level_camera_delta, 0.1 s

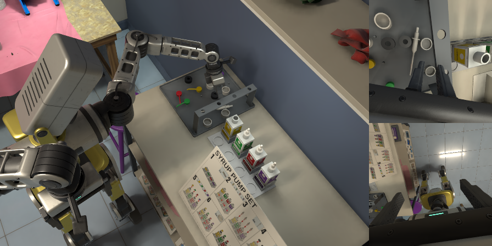R -191 716 233, 0 100 0, -79 0 -62, 110. L 197 1139 880, 26 95 -19, 16 -24 -96, 23. Base. Camera 1302, 3 84 54, 100 -4 0

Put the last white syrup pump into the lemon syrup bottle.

R500500500 L485542532487503508500 B500500500
